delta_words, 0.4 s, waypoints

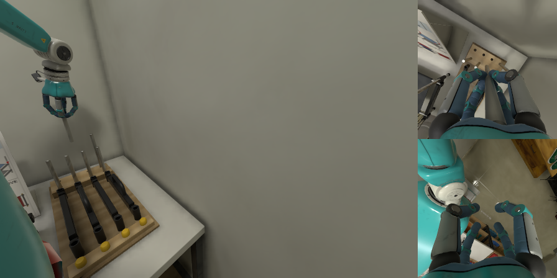R 117 -273 -416, 13 98 -14, -68 -1 -73, 40, tips 0 -27 123, 27 0 123, 0 27 123, -27 0 123. L -530 141 557, -27 96 7, -48 -20 85, 6, tips 0 12 122, 9 0 121, 0 -7 120, -9 0 121. Base. Head 43 23. Camera 437, 0 39 92, 100 0 0

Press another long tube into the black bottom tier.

R right 0 open 1i500500500m500500500r500500500 L right 6 up 53 near 57 ccw 16 tipright 1 close 6t500464465i459500449m500538455r540500450 B500500500 E499500
